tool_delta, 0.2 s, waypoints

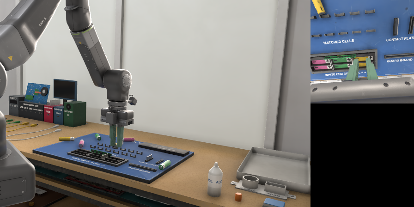R -125 292 1051, 0 100 0, 87 0 -48, 17. Base. Camera 368, 1 14 99, 100 -5 0

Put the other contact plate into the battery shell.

R536547503500500500500 B500500500
